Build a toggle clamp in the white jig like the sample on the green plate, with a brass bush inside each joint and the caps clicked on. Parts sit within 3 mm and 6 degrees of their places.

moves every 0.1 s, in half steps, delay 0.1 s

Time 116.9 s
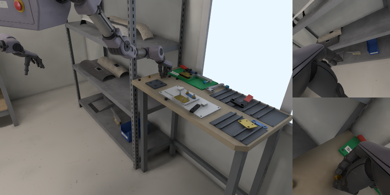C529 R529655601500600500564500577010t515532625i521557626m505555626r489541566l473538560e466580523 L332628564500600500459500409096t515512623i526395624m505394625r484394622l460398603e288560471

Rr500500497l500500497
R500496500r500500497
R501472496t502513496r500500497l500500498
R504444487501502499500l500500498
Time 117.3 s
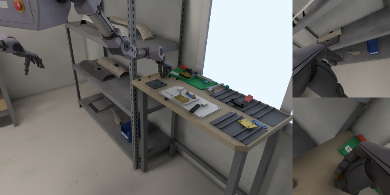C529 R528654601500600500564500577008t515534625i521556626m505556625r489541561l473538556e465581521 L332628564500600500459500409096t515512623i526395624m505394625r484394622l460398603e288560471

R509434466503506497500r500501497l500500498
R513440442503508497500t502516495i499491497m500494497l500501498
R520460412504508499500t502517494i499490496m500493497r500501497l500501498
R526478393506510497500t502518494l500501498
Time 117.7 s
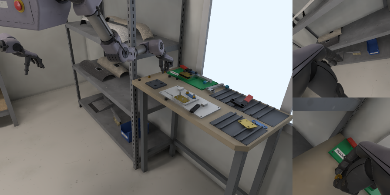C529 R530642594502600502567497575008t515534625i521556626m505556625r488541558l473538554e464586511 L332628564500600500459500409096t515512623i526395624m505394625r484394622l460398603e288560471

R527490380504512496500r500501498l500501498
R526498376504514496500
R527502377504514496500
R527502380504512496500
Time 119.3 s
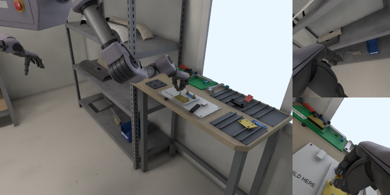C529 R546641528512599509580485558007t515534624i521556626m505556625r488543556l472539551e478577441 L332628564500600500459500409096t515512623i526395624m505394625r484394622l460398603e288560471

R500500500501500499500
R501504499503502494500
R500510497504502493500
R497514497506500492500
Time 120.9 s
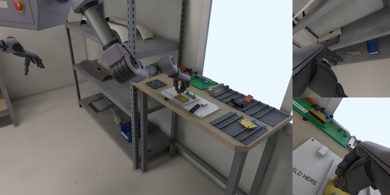C529 R547645528505600503581494558007t515534625i521557626m505556625r488543556l472540551e479579447 L332628564500600500459500409096t515512623i526395624m505394625r484394622l460398603e288560471

R500512500
R500512500
R500512500t501517494i499489496
R500512500
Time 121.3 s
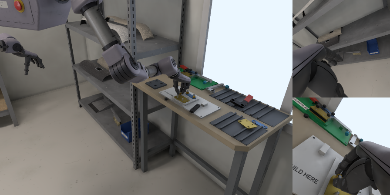C529 R547648528505600503581495558007t517534625i521557626m505555625r488543556l472540550e478581448 L332628564500600500459500409096t515512623i526395624m505394625r484394622l460398603e288560471

R500508500
R500504500
hold
hold
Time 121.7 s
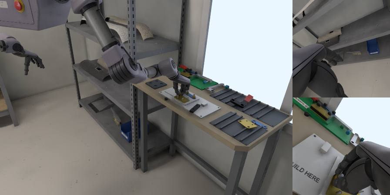C529 R547649528505600503581494558007t516534624i521557626m505555625r488543556l472540550e477581449 L332628564500600500459500409096t515512623i526395624m505394625r484394622l460398603e288560471

Rt500516494
Rt500508498i500495499m500497499
Rt501500500i500501500m500499500
Rt501500500m500501500
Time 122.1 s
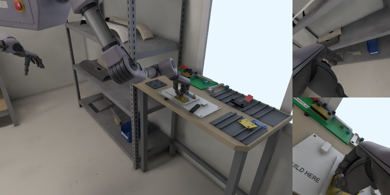C529 R547649528505600503581494558008t515534624i521557626m505556625r488543556l472540550e477581449 L332628564500600500459500409096t515512623i526395624m505394625r484394622l460398603e288560471

Rt501500500
Rt500499500i500501500m500501500
Rm500501500
Rt500495499i501506499m500506499r500500501l500500501
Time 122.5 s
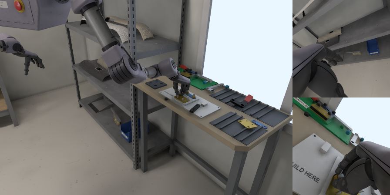C529 R547649528505600503581494558011t516532625i522559626m505558626r488543556l472540550e477581449 L332628564500600500459500409096t515512623i526395624m505394625r484394622l460398603e288560471

Rt499491499i501508499m500509499r500499505l500499504
Rt499493500i501506500r500497506l501497505
Rt499498500r500498507l501498506
R499488501t499502500r500499505
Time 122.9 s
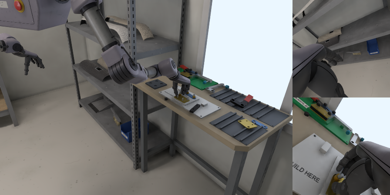C529 R547649528505600503581494558026t516525624i522566625m505566625r488541560l473539554e477581449 L332628564500600500459500409096t515512623i526395624m505394625r484394622l460398603e288560471

R496468504499498501500l500500503
R490462518499494501500r500500502l500500502
R479472541501490501500
R463486568501482501500
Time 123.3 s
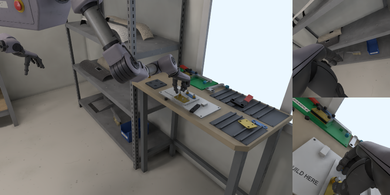C529 R546644529505600502580495559025t515527624i522567626m505567625r489540565l473538559e479580447 L332628564500600500459500409096t515512623i526395624m505394625r484394622l460398603e288560471

R452494588499474501500
R445496603497466503500
R439498609497460503500
R439500609499458501500
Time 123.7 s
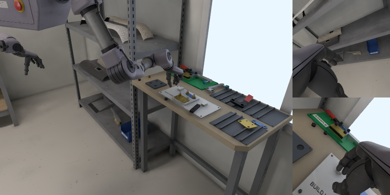C529 R536642547503600502568496573025t515527624i522567626m505567625r489540566l473538559e474587460 L332628564500600500459500409096t515512623i526395624m505394625r484394622l460398603e288560471

R438500613499456501500
R439502612499458501500
R438502613499458501500
R440504605497462500500
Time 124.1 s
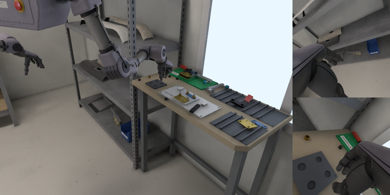C529 R522642573501600501539498592025t515527624i522567626m505567625r489540566l473538559e465592487 L332628564500600500459500409096t515512623i526395624m505394625r484394622l460398603e289560471

R449504593497470500500
R457506579499478501500
R467506558500484500500
R480506534500490500500
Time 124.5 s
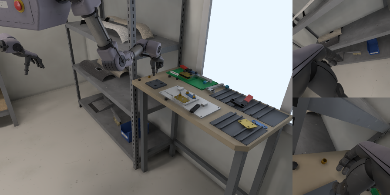C529 R512643590501600500521500598025t515527624i522567626m505567625r489540566l473538559e461591501 L332628564500600500459500409096t515512623i526395624m505394625r484394622l460398603e288560471

R491504514
hold
hold
hold
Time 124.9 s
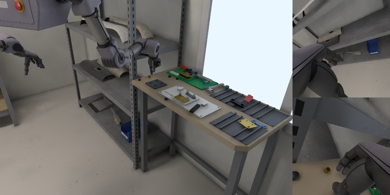C529 R509644595501600500517500599025t515527624i522567626m505567625r489540566l473538559e460590506 L332628564500600500459500409096t515512623i526395624m505394625r484394622l460398603e288560471

hold
R494516511t500498500i500502499m500502500
R486534523t500496500i500504499m500504500
R483540528i500503500
R483538525
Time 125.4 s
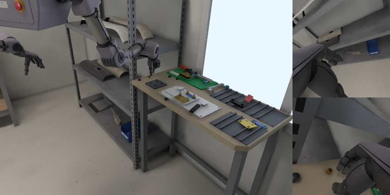C529 R507649598500600500517500599030t515524624i522569625m505569625r489540566l473538559e458589510 L332628564500600500459500409096t515512623i526395624m505394625r484394622l460398603e288560471

R487532518
R490522513
R496512507
hold
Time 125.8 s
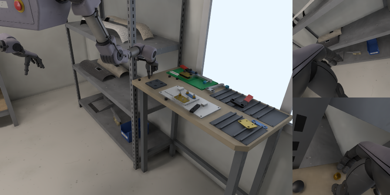C529 R505654601500600500517500599032t515523624i523570625m505571625r489540566l473538559e457587513 L332628564500600500459500409096t515512623i526395624m505394625r484394622l460398603e288560471

R500500500i500501500
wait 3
Rt500503500i500496500m500497500
Rt500504500i500495500m500496500
Rt500504500i500495500m500496500
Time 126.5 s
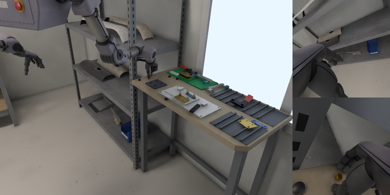C529 R505655602501600500517500599031t515524624i523570625m505570625r489540566l473538559e457587514 L332628564500600500459500409096t515512623i526395624m505394625r484394622l460398603e288560471

Rt500504500i500495500m500496500
Rt500503500i500495500m500496500
Rt500503500i499495500m500496500
Rt500503500i499494500m500496500
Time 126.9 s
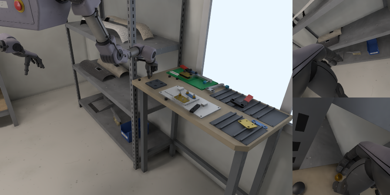C529 R505655602501600500517500599020t515529624i522563625m505564625r489540566l473538559e457587514 L332628564500600500459500409096t515512623i526395624m505394625r484394622l460398603e288560471

Rt500504500i499494500m500496500
Rt500504500i499494499m500496500
Rt500504500i499494499m500496500
Rt500499500i500497500m500498500
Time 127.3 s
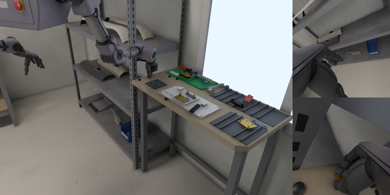C529 R505655602501600500517500599011t515532624i521556626m505560625r489540566l473538559e457587514 L332628564500600500459500409096t515512623i526395624m505394625r484394622l460398603e288560471

Rt501506498i500498499m500498499r500500499
Rt502513496i500495498m500496498r500500497l500500497
Rt502518494i499493497m500494497
R506490494m500493497r500500497
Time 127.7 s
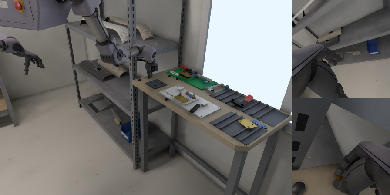C529 R505655602501600500517500599007t515534624i521554625m505558625r489540564l473538558e457587514 L332628564500600500459500409096t515512623i526395624m505394625r484394622l460398603e288560471

R514470483i499492497m500491496r500500497l500500498
R518458473500502500500t500512496m500489495l500500498
R518460468500506500500i500495498r500500497l500500498
R524462459501516501500l500501498
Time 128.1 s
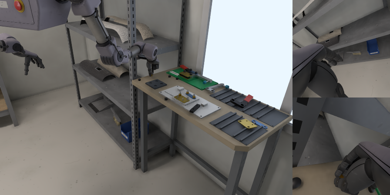C529 R507650599501600500517500599004t515537623i521551624m505559626r489540561l473538555e458589510 L332628564500600500459500409096t515512623i526395624m505394625r484394622l460398603e288560471

R534464443503526500500t501513496i500496499r500501497l500501498
R544468422504536499500
R553472405504548499500r500501498l500501498
R558482394504558499500
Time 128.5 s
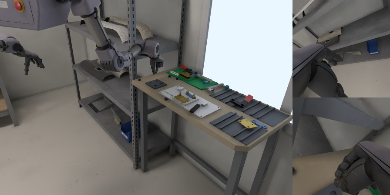C529 R516641584502600503539497592004t515537624i521551625m505559626r488541557l473539553e460593492 L332628564500600500459500409096t515512623i526395624m505394625r484394622l460398603e288560471

R560492393506564497500
R562498390504568496500m500489494r500502499l500501499
R562500390503570494500
R562502390503572494500
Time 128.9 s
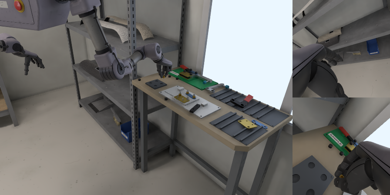C529 R528639562505600504576493565004t515536624i521551625m505559625r488543556l472540551e463593474 L332628564500600500459500409096t515512623i526395624m505394625r484394622l460398603e288560471

R562502390504570493500
R562502393501566493500
R562504393499564493500
R558504400499558493500
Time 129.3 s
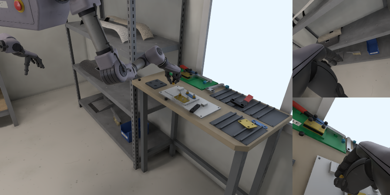C529 R540639542510599504596489527004t515536624i521551624m505559625r488543556l472540551e466591464 L332628564500600500459500409096t515512623i526395624m505394625r484394622l460398603e288560471

R548506412500546494500
R540506429499534496500
R533508445497524497500
R524506459499518499500t500514495i500497499
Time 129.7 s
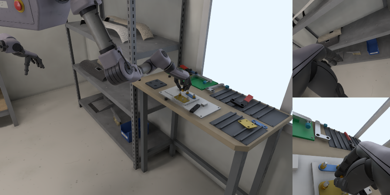C529 R551640522515599499598485491004t515536624i521551624m505559625r488543556l472540551e473586457 L332628564500600500459500409096t515512623i526395624m505394625r484394622l460398603e288560471

R516504470499512499500
R509502483
R504502493
hold
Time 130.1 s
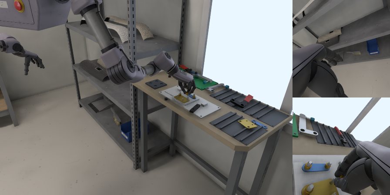C529 R554641516515599498597484484004t515536624i521551625m505559625r488543556l472540551e475585455 L332628564500600500459500409096t515512623i526395624m505394625r484394622l460398603e288560471

hold
hold
R500504500500502497500
R500508503500502494500
R497510506499500493500
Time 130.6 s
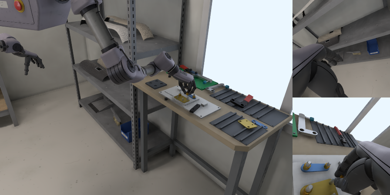C529 R555641516516599497597484483004t515536624i521551625m505559625r488543556l472540551e475585456 L332628564500600500459500409096t515512623i526395624m505394625r484394622l460398603e288560471

R497510506499500493500
R497512503500500494500
R499510501500500494500
R503506500
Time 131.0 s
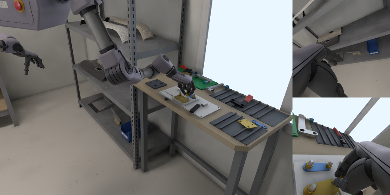C529 R554644517521598497596479483004t515536624i521551625m505559625r488543556l472540551e471587458 L332628564500600500459500409096t515512623i526395624m505394625r484394622l460398603e288560471

R507502499501500501500
R510502499501500507500
R508504497501500513500
R504502499503500517500
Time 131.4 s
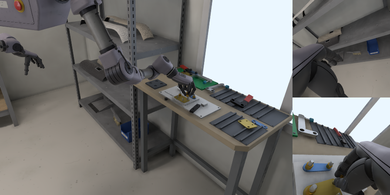C529 R556644517519598497597481483004t515536624i521551625m505559625r488543556l472540551e473587458 L332628564500600500459500409096t515512623i526395624m505394625r484394622l460398603e288560471

R504502499503500520500
R504502499503498517500
R501504499501500513500
R499508499
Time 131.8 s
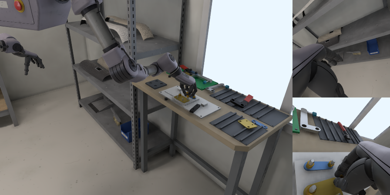C529 R556645517508600499598492483004t515536624i521551625m505559625r488543556l472540551e477585458 L332628564500600500459500409096t515512623i526395624m505394625r484394622l460398603e288560471

R500512500500500503500
R500512500
R500512500
R499512499
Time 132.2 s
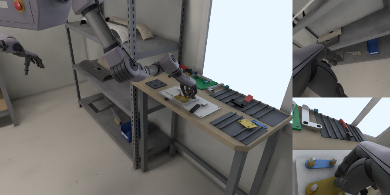C529 R556647517505600499598495483004t515536624i521551625m505559625r488543556l472540551e477585459 L332628564500600500459500409096t515512623i526395624m505394625r484394622l460398603e288560471

R499512499t499514495i500498499m500488495
R499508499
hold
R499502499
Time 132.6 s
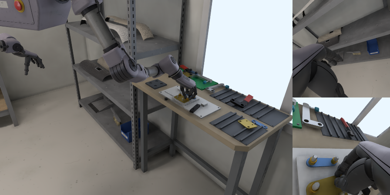C529 R556649517505600499598495483004t514537624i521551625m505560625r488543556l472540551e476585460 L332628564500600500459500409096t515512623i526395624m505394625r484394622l460398603e288560471

hold
hold
R499488499
R499476499
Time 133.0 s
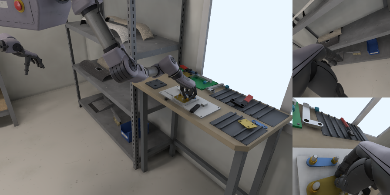C529 R556649517505600499598495483004t514537624i521551624m505560625r488543556l472540551e477585459 L332628564500600500459500409096t515512623i526395624m505394625r484394622l460398603e288560471

R501470499
R501472501
R501482501t501513495i500499499m500487493
R500494500
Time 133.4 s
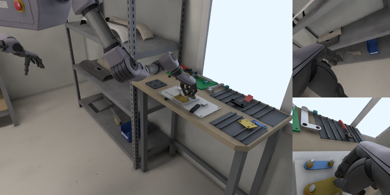C529 R556643517505600499598495483004t514537624i521551624m505560625r488543556l472540551e478583457 L332628564500600500459500409096t515512623i526395624m505394625r484394622l460398603e288560471

hold
hold
hold
R497496500499500493500
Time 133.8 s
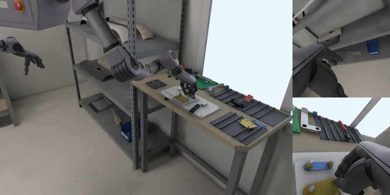C529 R556643517505600499598495483004t514536623i521551624m505559625r488543556l472540551e478583457 L332628564500600500459500409096t515512623i526395624m505394625r484394622l460398603e288560471

R493492501497500486500
R490490501496500484500
R492496503497500486500
R497502503499500487500
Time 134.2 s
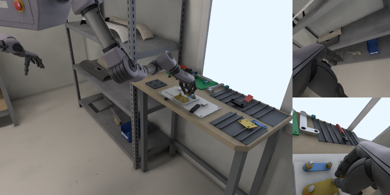C529 R555641517513599497598486483004t514536623i521551624m505559625r488543556l472540551e475585457 L332628564500600500459500409096t515512623i526395624m505394625r484394622l460398603e288560471

R496510501499500487500
R497512500499500490500
R497512500500500494500
R501508501500500497500
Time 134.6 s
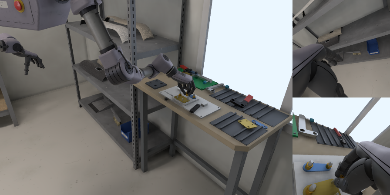C529 R554643517521598496596479484004t514536623i521551624m505559625r488543556l472540551e471587458 L332628564500600500459500409096t515512623i526395624m505394625r484394622l460398603e288560471

R506504500
R508502500500500503500
R508502497501500507500
R506502497501500513500
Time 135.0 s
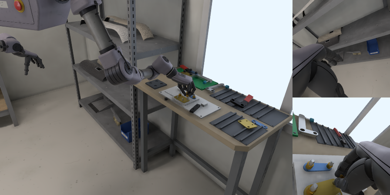C529 R555644517521598496596479484004t514536623i521551624m505559625r488543556l472540551e472587459 L332628564500600500459500409096t515512623i526395624m505394625r484394622l460398603e288560471

R504502499503500520500
R503502500503500520500t502513495i500499500m500487493
R503502500504500516500
R500506500501500510500
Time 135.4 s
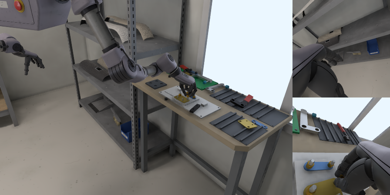C529 R556645517508600498598492483004t515536623i521552624m505559625r488543556l472540551e477585458 L332628564500600500459500409096t515512623i526395624m505394625r484394622l460398603e288560471

R500508500
R500512500
R499512499
R499512499t499513496
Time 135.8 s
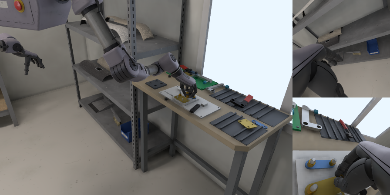C529 R556647517505600499598495483004t516537623i521552625m505559624r488543556l472540551e477585459 L332628564500600500459500409096t515512623i526395624m505394625r484394622l460398603e288560471

R499512499
R500512500
hold
hold
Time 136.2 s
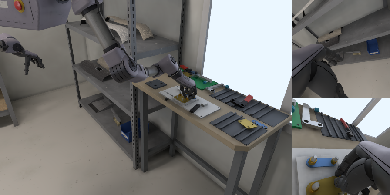C529 R556649517505600499598494483004t515536624i521552624m505559624r488543556l472540551e476586460 L332628564500600500459500409096t515512623i526395624m505394625r484394622l460398603e288560471

hold
hold
hold
R499502499
hold
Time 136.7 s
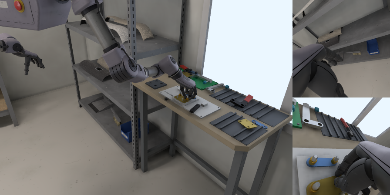C529 R556649517505600499598494483004t515536624i521552624m505559624r488543556l472540551e476586460 L332628564500600500459500409096t515512623i526395624m505394625r484394622l460398603e288560471

hold
R497498500
R497488500
R499478499
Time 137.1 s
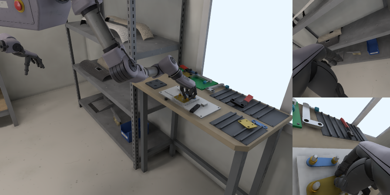C529 R555649517505600499598494483004t515536624i521552624m505559624r488543556l472540551e476585460 L332628564500600500459500409096t515512623i526395624m505394625r484394622l460398603e288560471

R501472499
R500472500
R500480500501500501500
hold
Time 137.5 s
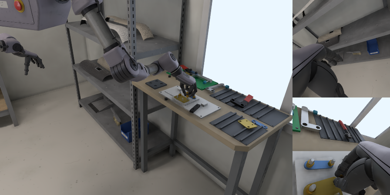C529 R555644517506600499598494483004t515536624i521552624m505559624r488543556l472540551e478584457 L332628564500600500459500409096t515512623i526395624m505394625r484394622l460398603e288560471

hold
hold
R501500501499500499500
R497496503499500493500
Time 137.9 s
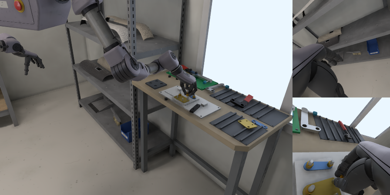C529 R556643517505600499598495483004t515536624i521552624m505559624r488543556l472540551e478584457 L332628564500600500459500409096t515512623i526395624m505394625r484394622l460398603e288560471

R493492501497500486500
R490490501497500483500t498514495
R493498501499500484500
R497506503499500487500t499512496i500499500m500488494
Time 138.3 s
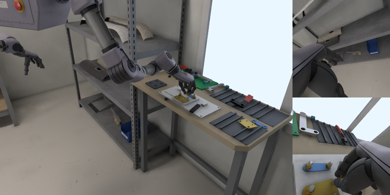C529 R554641517516599497597484484004t514536624i521551624m505559624r488543556l472540551e474586457 L332628564500600500459500409096t515512623i526395624m505394625r484394622l460398603e288560471

R497512500499500490500t499508497i500501500m500491496
R499512501499500493500m500490496
R500512500500500494500t500509497
R503506500
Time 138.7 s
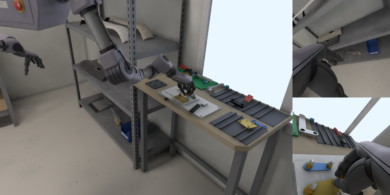C529 R554644517521598496596479484006t514535624i521552624m505559625r488543556l472540551e472587458 L332628564500600500459500409096t515512623i526395624m505394625r484394622l460398603e288560471

R506502497500500500500
R508502497500500506500
R507502499501500510500
R506502500501500516500
